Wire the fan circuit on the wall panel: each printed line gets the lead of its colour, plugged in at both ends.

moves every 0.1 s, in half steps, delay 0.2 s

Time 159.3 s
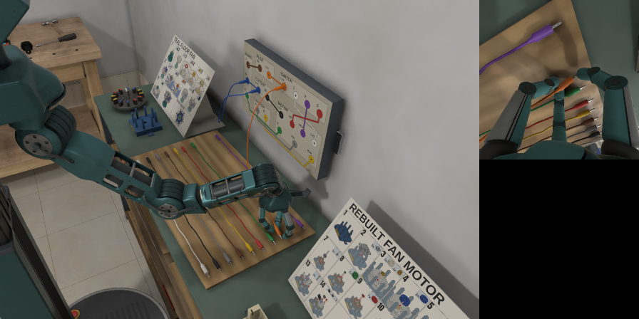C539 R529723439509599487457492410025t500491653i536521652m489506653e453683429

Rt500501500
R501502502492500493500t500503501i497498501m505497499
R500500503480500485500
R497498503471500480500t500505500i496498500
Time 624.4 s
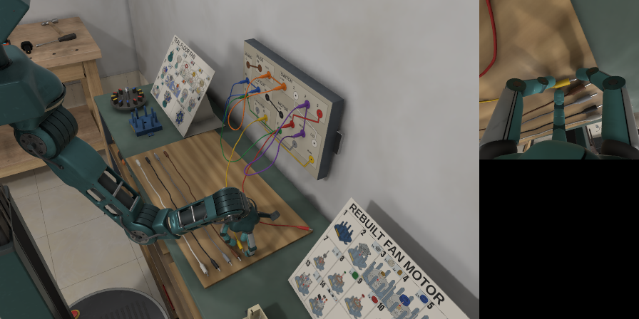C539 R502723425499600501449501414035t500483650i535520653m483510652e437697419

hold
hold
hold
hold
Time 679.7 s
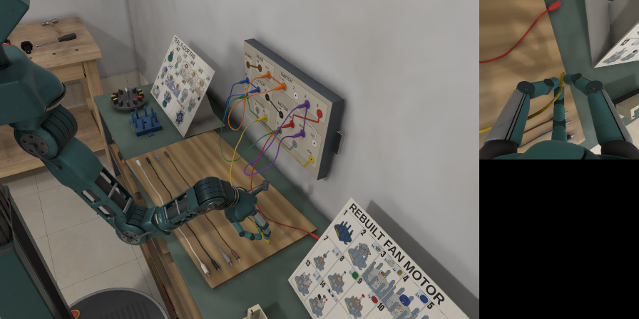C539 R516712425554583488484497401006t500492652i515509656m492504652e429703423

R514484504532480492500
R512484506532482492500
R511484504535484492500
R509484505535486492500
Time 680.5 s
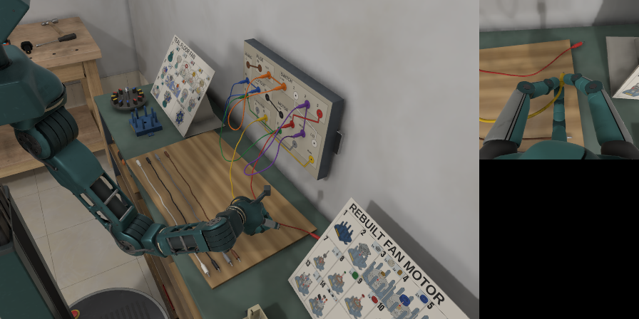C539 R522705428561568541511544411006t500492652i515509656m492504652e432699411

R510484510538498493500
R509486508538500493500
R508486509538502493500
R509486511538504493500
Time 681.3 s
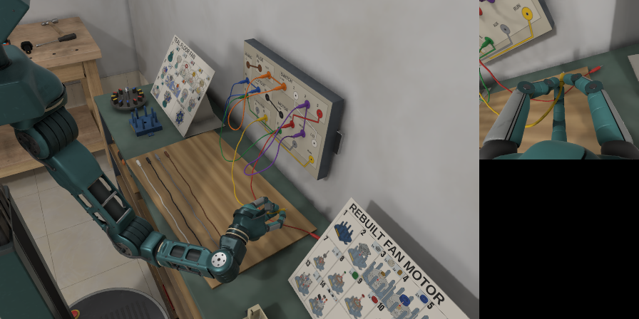C539 R526698433567530568519582445006t500492652i515509656m492504652e430700410

R508482517536512499500
R508482517536514499500
R508482519537514501500
R509478521535516502500
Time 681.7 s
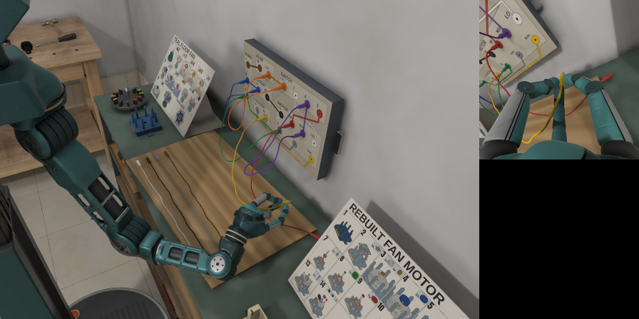C539 R528693436573510567518593467006t500492652i515509656m492504652e428702413

R511474527532516502500
R520458543524512501500
R526446561514506501500
R527446571
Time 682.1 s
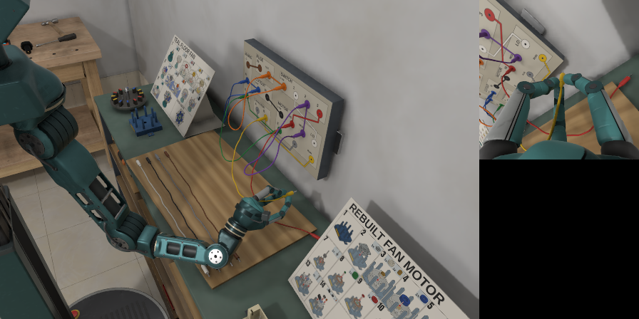C539 R531688441580495559514598489006t500492652i515509656m492504652e423705419

R521458568
R514472556
R507484541
R502492522
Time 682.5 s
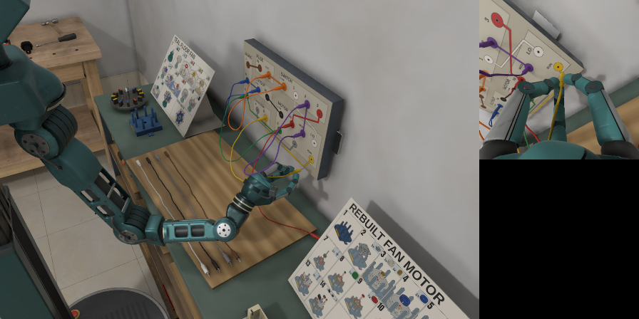C539 R537678455581493558514599492006t500492652i515509656m492504652e426704424

hold
hold
hold
hold
R514500504
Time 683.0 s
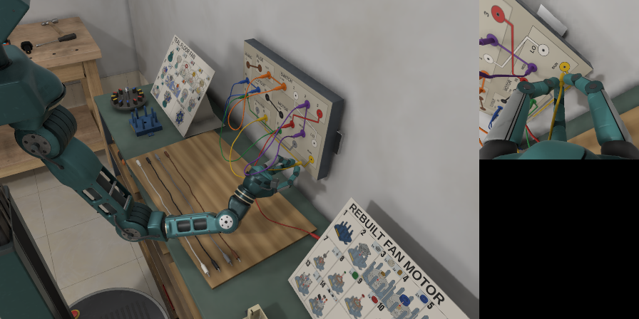C539 R537676458581493558514599492006t500492652i515509656m492504652e427704426

R525498508500498500500
R524498511
R518498509
R512500508
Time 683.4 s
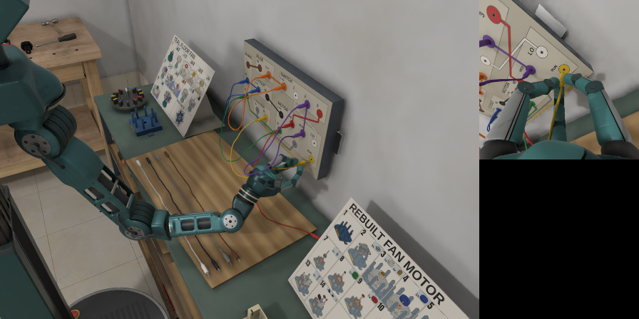C539 R541676459581493559514599493006t500492652i515509656m492504652e430702426

R506500508
R506502508
R509500505
hold
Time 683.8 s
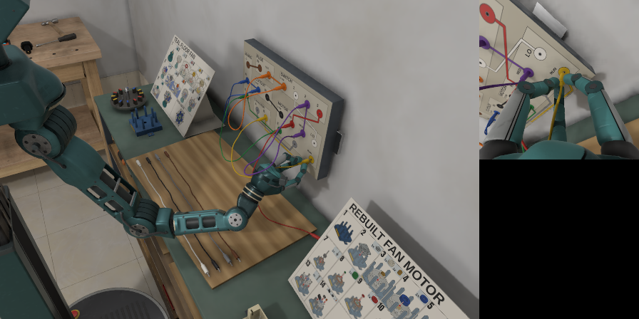C539 R543676461581493559514599493006t500492652i515509656m492504652e433701427

R505500503
Rt500499501m500500501
Rt500499502
Rt500501502m501499501
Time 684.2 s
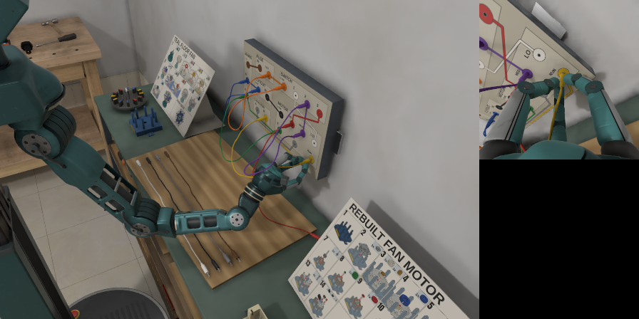C539 R544676461581493559514599493006t500492652i515509656m493504652e434700427

hold
Rt500505499m504497498
Rt500506496m505497497
Rt500501497i494497497m501499498
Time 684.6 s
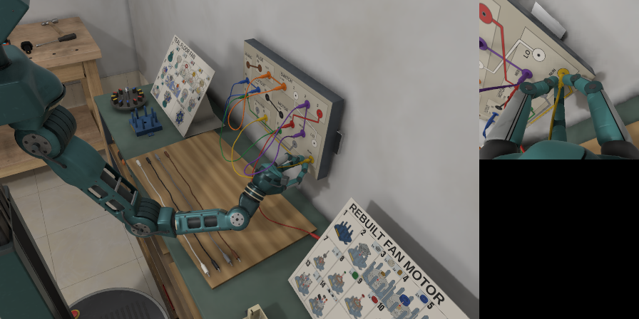C539 R544676461581493558514599493007t500490655i513508655m491505654e434700427

Rt500500497i493496497m500500498
Rt500500498i493496496
Ri492496496m501499498
R503500503i492496496
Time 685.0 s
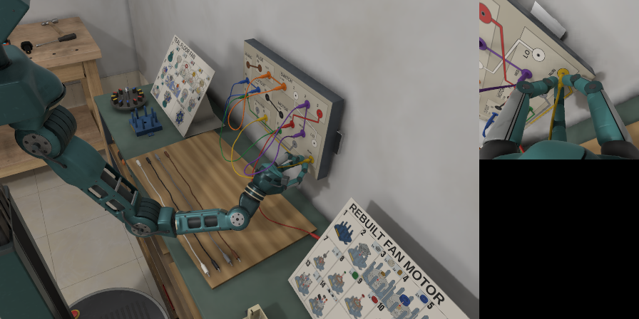C539 R544676461581493558514599493008t500489653i512507654m490506653e434700427

R505500503t500504498m506497497
R508498507t500508496i488493493m512493494
R513498510t500514493i482489489m518489489
R519500513t500517491i478487485m522487485
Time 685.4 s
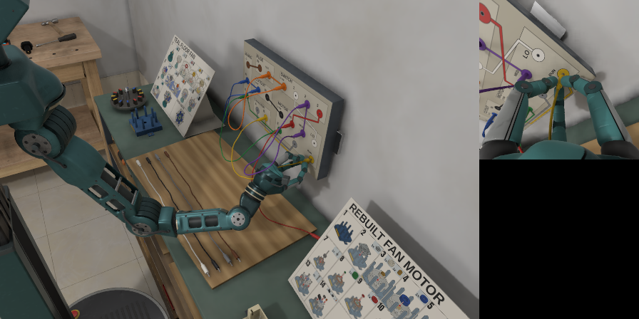C539 R545676462581493559514599493007t500488652i511506653m490506653e434699427

R520502515i478487485
R520500515t500516491
R524502517
R526502520t500517490m522487485
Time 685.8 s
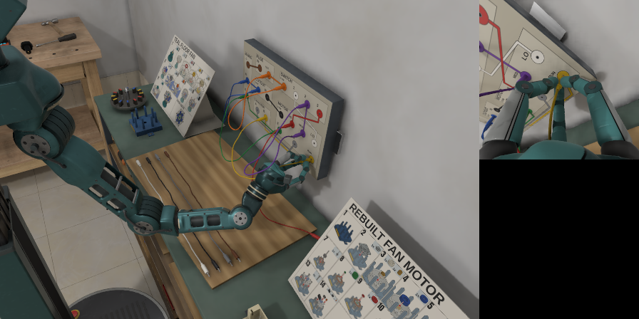C539 R546676462581493558514599493005t500490652i510506652m491505652e436698428

R528502521i477487484m523487484
R530502522t500518489i476486483m524486483
Rt500520488i474485482m526485481
Rt500521487i473484481m528484479
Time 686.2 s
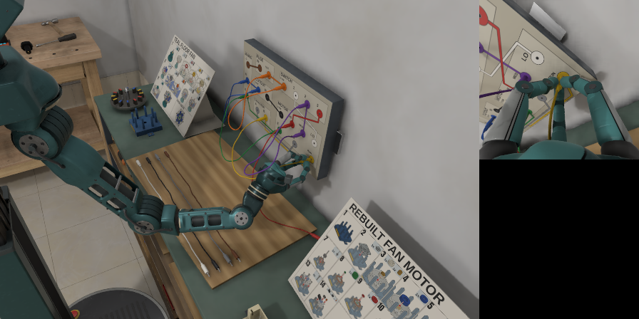C539 R546676462581492559514599493004t500490651i509505651m491505652e437697428

Rt500523485i471483478m530483476
Rm531482476
hold
Rm531482475
R522502521
R510502512
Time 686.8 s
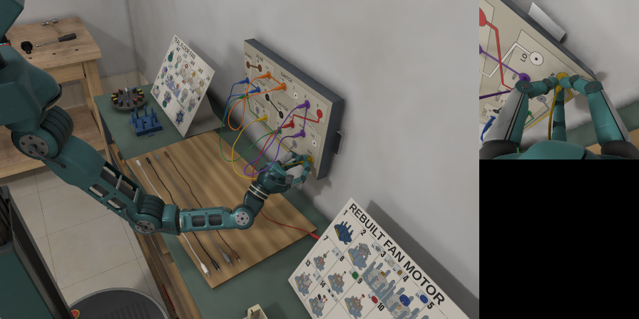C539 R547676462581493558514599493004t500490651i509505650m490506652e438697428

R499502506
R495502504
R494502502
hold
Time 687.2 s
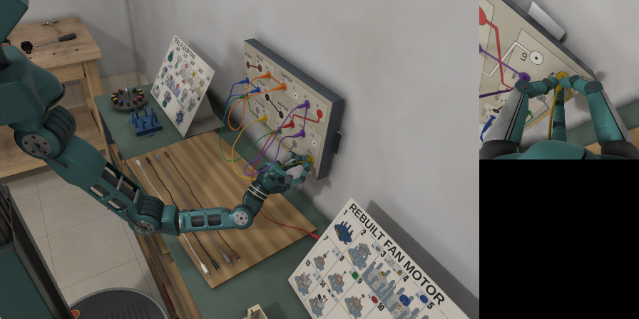C539 R547676462581493558514599493004t500490651i509505650m490506652e437698428

hold
Rt500522486i471484478m530483476
hold
Ri472484479m529483477
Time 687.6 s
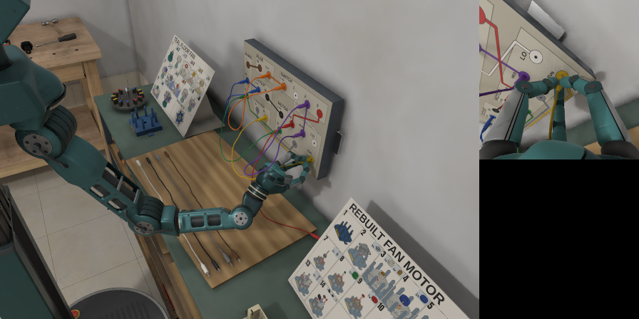C539 R546677462581493558514599493004t500490651i509505651m490506652e436699428

hold
Rt500521487i473484480m528484478
R496498501t500515491i480488487m522488485
Rt500503498i494496497m507496495
Rt500494501i504502501m497502500
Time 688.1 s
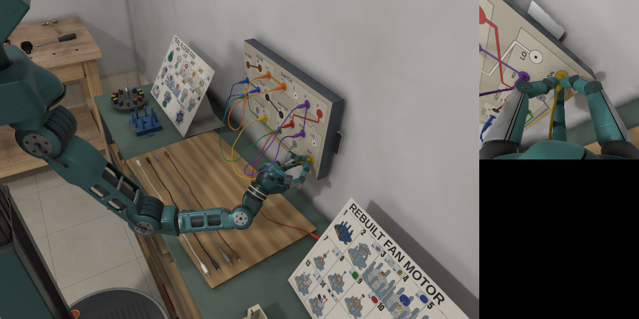C539 R546677462581493558514599493004t500490651i509505651m490506652e436699428

Rt500493501i506503501m495503500
Rt500494501i506503501m495503500
Rt500497500i505503501m497502500
Ri501501501
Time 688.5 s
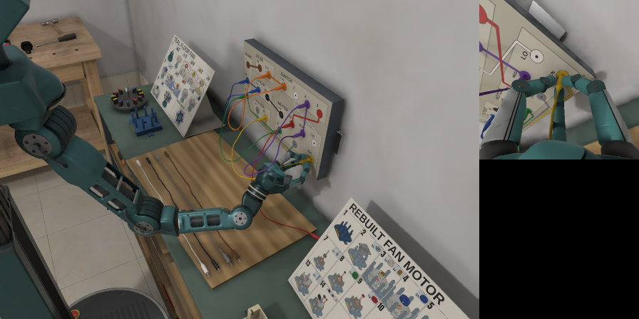C539 R546676462581493559514599493014t500484652i513508652m487508652e436699428

Rt500501500
R497500497500504503500m501500500
R493500495498508504500
R491500495497512505500
R489500493495514507500
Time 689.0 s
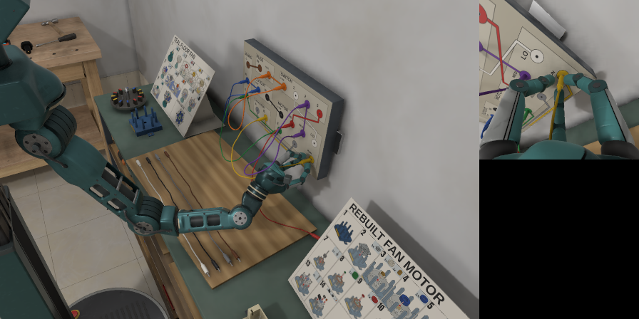C539 R546676462581493558513599492018t500483653i515509653m485509652e435699428

R491500492497514505500
R492500493498510504500
hold
hold
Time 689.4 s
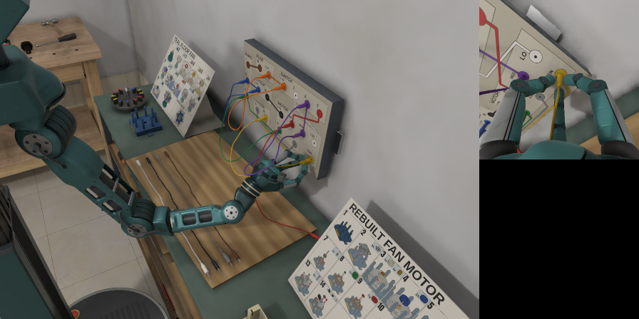C539 R544676461586498550508599489018t500483653i515509653m485508652e430702428

hold
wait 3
R500500500498500501500t500505500i495497499m504498500
R502500499
Rt500505500i495497500m504498500
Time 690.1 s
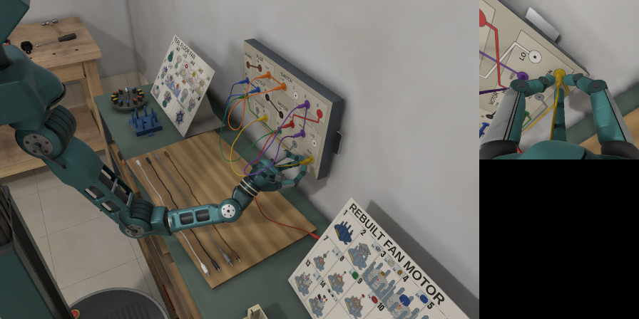C539 R543677460587499549507599488018t500483653i515509653m485508652e429703429

Rt500501500i499500500m501500500
Rt500507496i491495495m509495495
Rt500514493i484491490m517490490
R505500503t500509496i490494494m511494494
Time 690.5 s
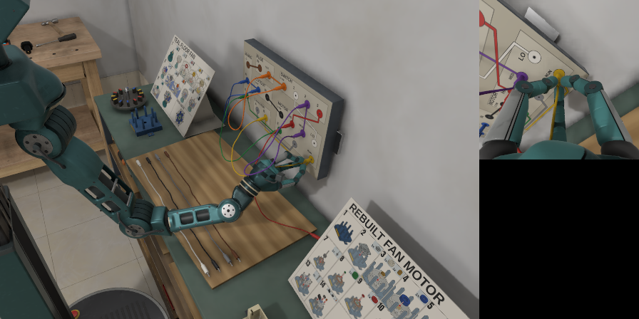C539 R544677460587500549507599488008t500489653i510506653m489506652e429703428

R509498505t500509495i490494494m512493493
R515500509t500511494i488493492m514492491
R521502514t500512493i486492491m516491490
R527504517t500514492i484491489m518490488
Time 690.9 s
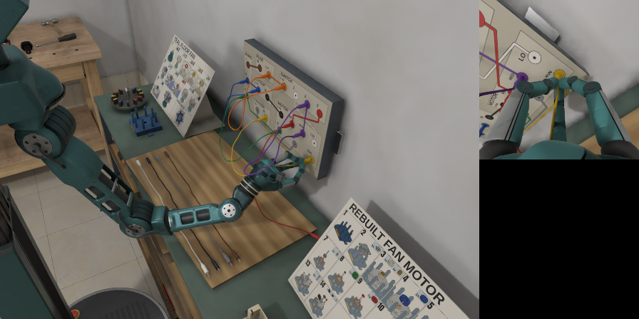C539 R544676460587500549507599488001t500491651i507504650m491505651e429702429

R531504519t500517490i481489486m521488485
R532504520t500520488i477487482m525486481
R532504520t500522486i475486480m527484479
R528502519t500522486i474485479m528484478
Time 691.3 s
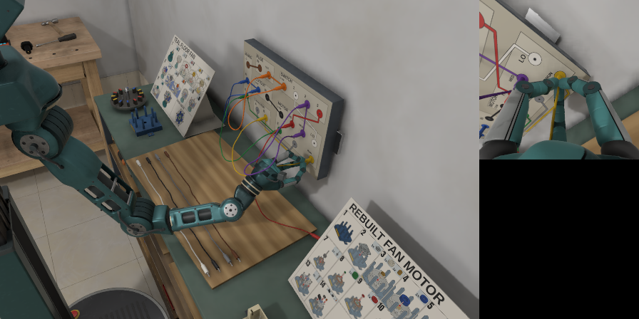C539 R545676461587500549507599488000t500492651i506504650m491505650e431701429

Rt500523485i473484477m529483477
hold
hold
R513502510
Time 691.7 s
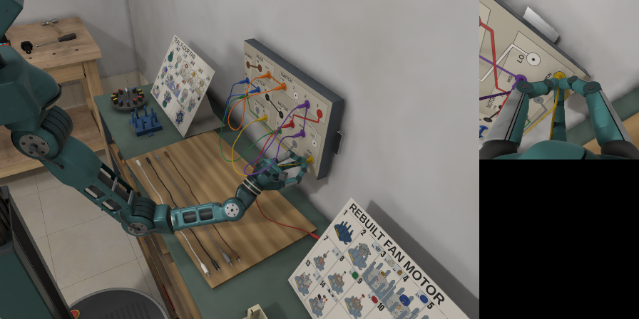C539 R546676461587500549507599488000t500492650i506504649m492505650e432701429

R501502502
R497502500
R494500499
hold
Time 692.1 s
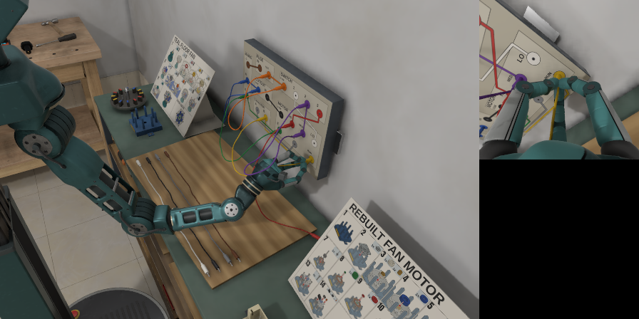C539 R545677461587500549507599488000t500492650i506504650m492505650e431702429

Rt500521487i476486481m526485480
Ri476486480m526485479
Rt500522486m527485478
Rm526485479
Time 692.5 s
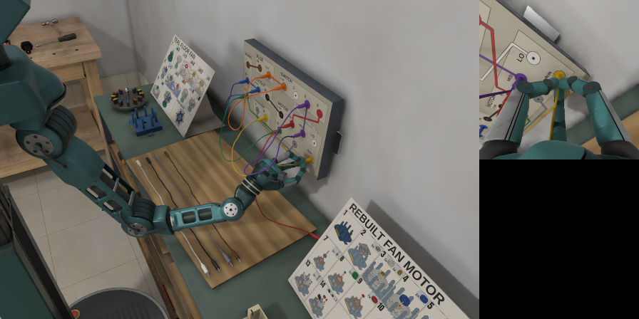C539 R545677461587500549507599488000t500492651i506504650m492505651e430702429

Rt500521487i477486481m525485480
Rt500520488i477487482m525486481
Rt500514492i484491488m518489487
Rt500501498i497498497m505497496
Rt500493501i507504502m495503501
Rt500492502i509505503m494504502
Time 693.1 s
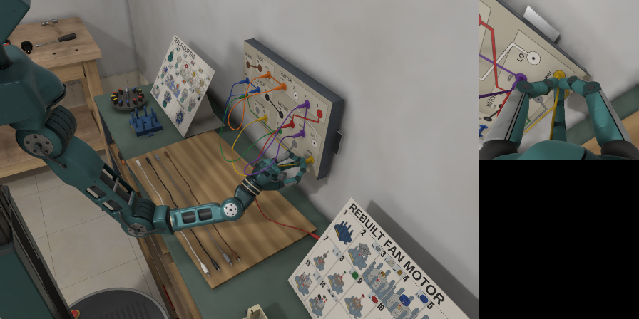C539 R545677461587500549507599488001t500491651i506504650m492505651e430702429

Rt500492502i509505503m493504502
Rt500497501i504503501m496502501
R499502498m499501500
R497502497
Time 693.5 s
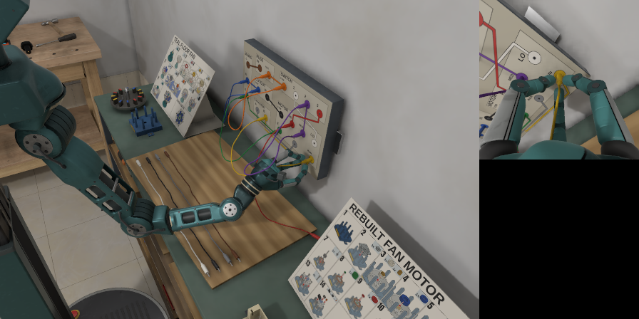C539 R545676461587500549507599488018t500483653i515509653m485508652e430702429

hold
hold
hold
hold
